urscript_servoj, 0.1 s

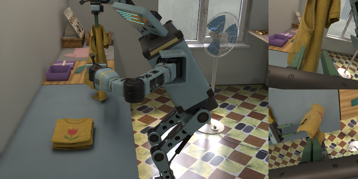R joints 171 8 -104 57 136 -112 52, 477 -61 489, 0 0 -100, 1 -100 0, 2. L joints 117 57 -89 113 -6 34 -87, 473 66 285, -1 -100 -5, -100 1 -1, 41. Torso joints 359. Base. Camera 349 1770 853, -5 -92 -40, -100 5 0
servoj([2.9793, 0.1331, -1.8088, 0.9928, 2.3727, -1.9520, 0.9070]) # right
rq_move(249) # right
servoj([2.0457, 0.9870, -1.5460, 1.9730, -0.1083, 0.5959, -1.5234]) # left
rq_move(161) # left
set_torso([0.359])
set_base([0.000, 0.000, 0.0000])

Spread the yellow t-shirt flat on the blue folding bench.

servoj([2.9798, 0.1333, -1.8087, 0.9928, 2.3729, -1.9522, 0.9079]) # right
rq_move(248) # right
servoj([2.0502, 0.9900, -1.5475, 1.9898, -0.1109, 0.5649, -1.5163]) # left
